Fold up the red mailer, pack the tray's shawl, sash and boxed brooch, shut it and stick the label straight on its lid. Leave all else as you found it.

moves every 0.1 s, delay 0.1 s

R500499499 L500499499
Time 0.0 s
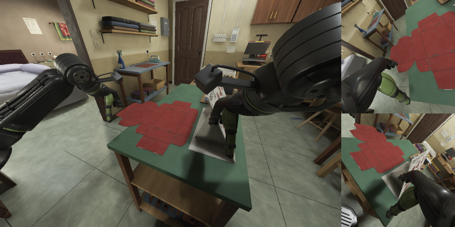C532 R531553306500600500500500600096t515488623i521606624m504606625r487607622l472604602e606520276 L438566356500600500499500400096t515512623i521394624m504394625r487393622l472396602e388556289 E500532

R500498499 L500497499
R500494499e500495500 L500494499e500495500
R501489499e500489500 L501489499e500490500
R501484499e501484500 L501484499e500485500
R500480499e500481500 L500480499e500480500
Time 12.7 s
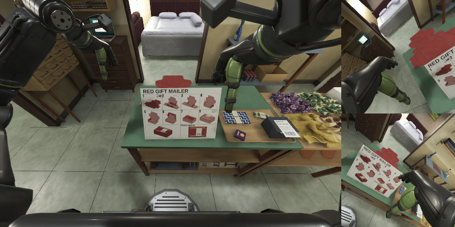C549 R530546308499600500500500600096t515488623i521606624m504606625r487607622l472604602e606514278 L438560358500600499499499400096t515512623i521394624m504394625r487393622l472396602e387549290 E500549

hold
hold
hold
R500500499500500501500
R498502498499499503500
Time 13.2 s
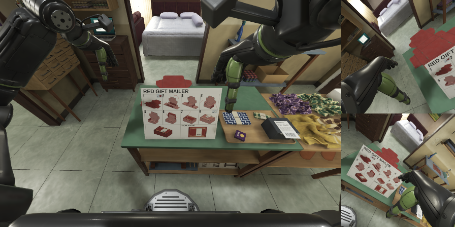C549 R530546308500600500500500600096t515488623i521606624m504606625r487607622l472604602e607514278 L438560358500600499499499400096t515512623i521394624m504394625r487393622l472396602e388549291 E500549

R495503497498498504500
R492504496497498506500e502502499
R489505495496498508500e502503499
R486505494496497509500e503504500
R484505493495496511500e503505500
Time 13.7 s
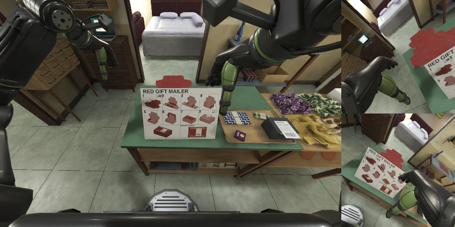C549 R525549306489599495496505600096t515488623i521606624m504606625r487607622l472604602e608515278 L438560358500600499499499400096t515512623i521394624m504394625r487393622l472396602e388549290 E500549

R482505492494496513500e504506500
R480505490492496515500e505508500
R479504489491497516500e505508500
R478502488491497518500e506509499
R476499487490497520500e506510499
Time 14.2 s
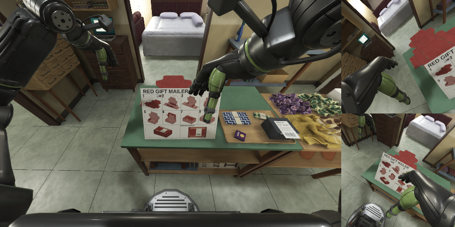C549 R514551301465591480486516598096t515488623i521606624m504606625r487607622l472604602e610519278 L438560358500600499499499400096t515512623i521394624m504394625r487393622l472396602e388549290 E500549

R476496486489497521500e506510499
R476492486487498523500e507511498
R477487486486499525500e507511497
R478483488485500526500e508511497
R480479490485501527500e507512498
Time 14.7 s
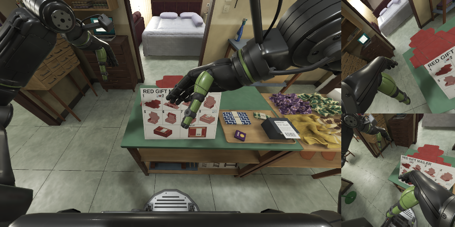C549 R499546294433562460472530591096t515488623i521606624m504606625r487607622l472604602e614524277 L438560358500600499499499400096t515512623i521394624m504394625r487393622l472396602e388549290 E500549

R484475492484503528500e508513497
R488470496482504530500e508514496
R491464502475505533500e507516499
R495460512463507535500e504519504
R500459526451509535500
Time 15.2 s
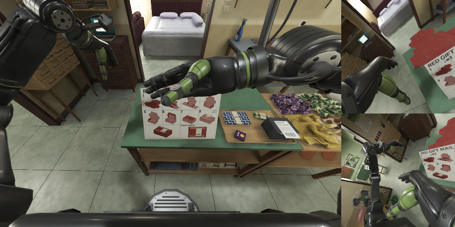C549 R491528292412499453458544579096t515488623i521606624m504606625r487607622l472604602e617532277 L438560358500600500499500400096t515512623i521394624m504394625r487393622l472396602e388549291 E500549

R506465541445509534500
R510472552442509533500
R511478557437509533500
R508484556435506532500
R505492553436504532500
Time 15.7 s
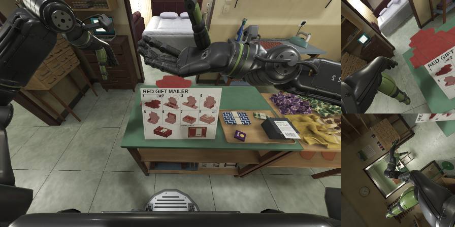C549 R496510320435425516429567521096t515488623i521606624m504606625r487607622l472604602e614541283 L438560358500600499499499400096t515512623i521394624m504394625r487393622l472396602e388549290 E500549

R504501549438503532500
R505508545441504532500e484502517
R508508540445507532500e485495514
R513503534449510534500e486489511
R517500526453513535500e488486508
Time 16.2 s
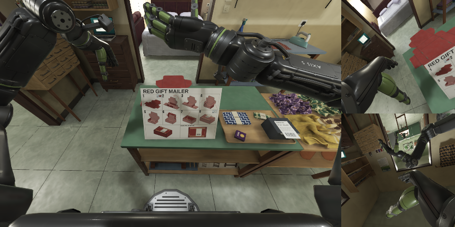C549 R501513349480463591402508481096t515488623i521606624m504606625r487607622l472604602e606539292 L438560358500600499499499400096t515512623i521394624m504394625r487393622l472396602e388549290 E500549

R519501519456514535500e488487507
R517504511460515534500e489487506
R515507505462517533500e487485506
R514511499464518532500e486487506
R513511494467519530500e487487505
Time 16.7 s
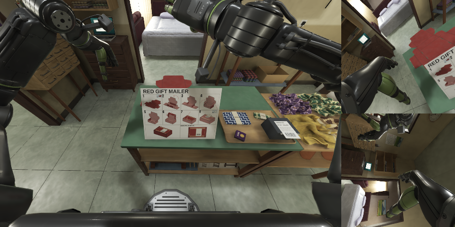C549 R511519357507537592419448527096t515488623i521606624m504606625r487607622l472604602e600532295 L438560358500600499499499400096t515512623i521394624m504394625r487393622l472396602e388549290 E500549

R511511489470519528500e488487504
R510510485472520526500e489487503
R510510482474521523500e489487502
R509509480477521519500e489487502
R509507478480520516500e489488502
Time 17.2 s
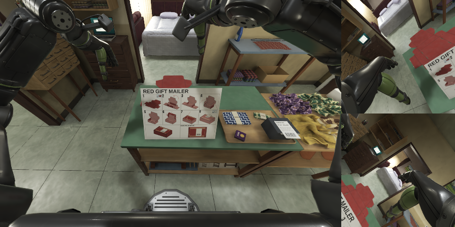C549 R516527349505582557467448579096t515488623i521606624m504606625r487607622l472604602e594525296 L438560358500600499499499400096t515512623i521394624m504394625r487393622l472396602e388549290 E500549

R509506477482520514500e490490502
R509505478483520512500e490491502
R508508480483518509500e490494503
R506516486481513505500e491500505
R503526495479505501500e494508507
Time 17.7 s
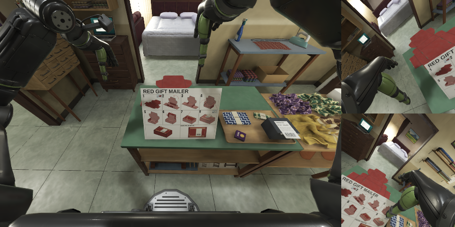C549 R520533337499597526508475596096t515488623i521606624m504606625r487607622l472604602e589522297 L438560358500600500499500400096t515512623i521394624m504394625r487393622l472396602e388549290 E500549

R499532503479498499500
R497530505482495499500
R497525505486495500500
R498519503490496500500
R499514501493496500500
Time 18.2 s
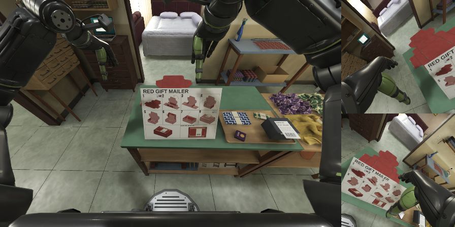C549 R519548338500600492504508600096t515488623i521606624m504606625r487607622l472604602e587529301 L438560358500600499499499400096t515512623i521394624m504394625r487393622l472396602e388549290 E500549

R500509500495497501500
R501504499
R501501499499500500500
hold
hold
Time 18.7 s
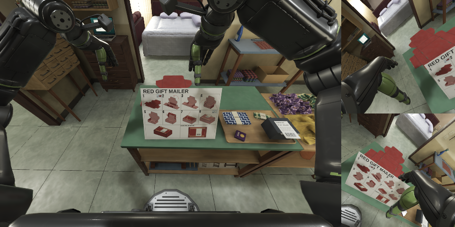C549 R519552338500599486501514599096t515488623i521606624m504606625r487607622l472604602e587531302 L438560358500600500499500400096t515512623i521394624m504394625r487393622l472396602e388549290 E500549

hold
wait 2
R502498498
hold
R502498498
hold
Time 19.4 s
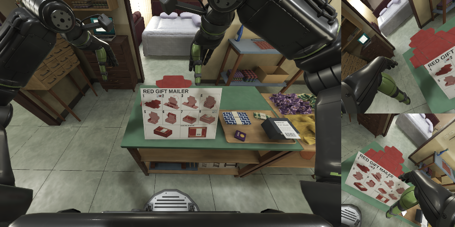C549 R519551338500599486501514599096t515488623i521606624m504606625r487607622l472604602e587531302 L438560358500600499499499400096t515512623i521394624m504394625r487393622l472396602e388549290 E500549

hold
R497513518497500500500t500503501i500497501m500496500r500497500l500498501e496497501
R493526537495499500500t500512501i500488501m500488500r500488500l500491505e489502506
R492531545494499500500m500488500r500488500e482511511
R492532546494500501500t500512500i500489500m500488500r500489500l501493503
R492532545494500501500t500511500i500489500m500488500r500488500l501489503
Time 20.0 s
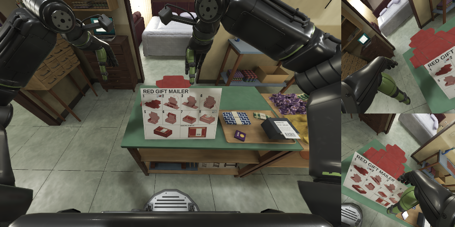C549 R516562353500597478500522597080t515499624i521594625m504595625r488595622l472596607e580534306 L438560358500600500499500400096t515512623i521394624m504394625r487393622l472396602e388549290 E500549

R492531544494499500500t500513500i500488500m500488500r500488500l500488502
R493531543494499500500t500513500i500489500m500488500r500488500l499489500
R493529541495500500500t500502500i500500499m500499500r500494500l499496499
R496518526497500500500t501512498i500494499m500497499r500495500l500497499
R499507509t500503500i500495500m500495500r500496500l500498500
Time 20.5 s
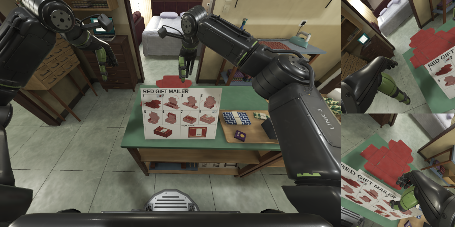C549 R511578375500594466499534594053t515513624i521581625m504581625r488580622l472581609e561540311 L438560358500600499499499400096t515512623i521394624m504394625r487393622l472396602e388549290 E500549

Rt500503500m500495500
Rt500501500i500499500m500500501
Rt501515497i500493499m500498499
Rt500503500i500498500m500498500
Rt499496501i500501501m500498500
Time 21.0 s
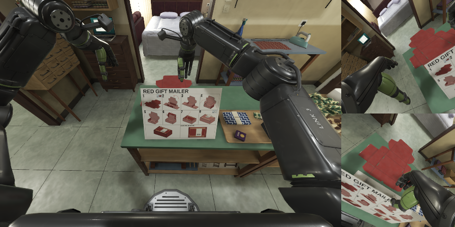C549 R511579376500594466499534594033t516526623i521572625m504576625r488576622l472578609e561541312 L438560358500600500499500400096t515512623i521394624m504394625r487393622l472396602e388549290 E500549

R500500499
Ri500502500
hold
hold
hold
R501518488
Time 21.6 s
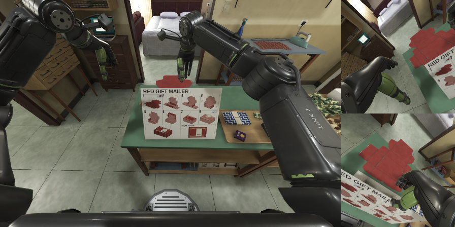C549 R511579376500594466499534594042t515519624i521575625m504575625r488576622l472578609e561541312 L438560358500600499499499400096t515512623i521394624m504394625r487393622l472396602e388549290 E500549

R501535478e526519498
R502533479
R502519486
R501514490
R501513491
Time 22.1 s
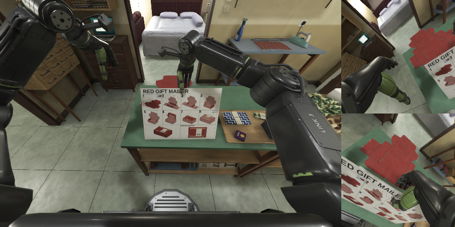C549 R511592368500594466499534594042t515519624i521575625m504575625r488576622l472578609e570548311 L438560358500600499499499400096t515512623i521394624m504394625r487393622l472396602e388549290 E500549

R501508494
hold
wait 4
R501498498
hold
hold
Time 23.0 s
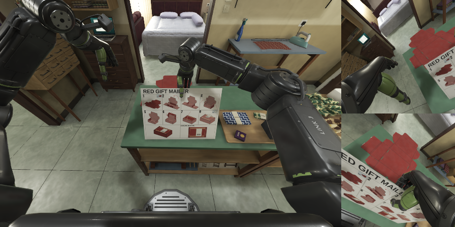C549 R511595367500594466499534594042t515519624i521575625m504575625r488576622l472578609e572550311 L438560358500600499499499400096t515512623i521394624m504394625r487393622l472396602e388549290 E500549

hold
Rt500505500i500495500m500495500r500495500l500495500
hold
Rt500505500i500495500m500495500r500495500l500495500
Rt500504500i500495500m500495500r500495500l500495500
Rt500504500i500495500m500495500r500495500l500495500
